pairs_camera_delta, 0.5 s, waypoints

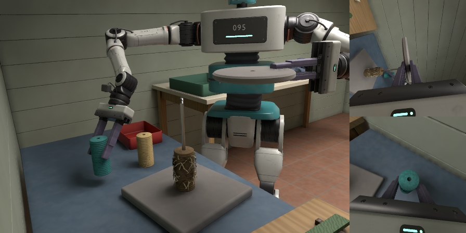R -245 119 884, -30 92 -27, -83 -11 54, 54. L 250 -110 673, -96 13 -26, -5 -96 -29, 16. Base. Camera 461, -5 -96 -28

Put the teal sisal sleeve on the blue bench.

R: position x=+0 y=+8 z=+3 rotation rx=+0.1 ry=+0.1 rz=+0.1 grip=-12 | L: position x=+0 y=-1 z=+0 rotation rx=-0.1 ry=-0.1 rz=+0.3 grip=-9 | base forward=+0 left=+0 turn_left=+0.0
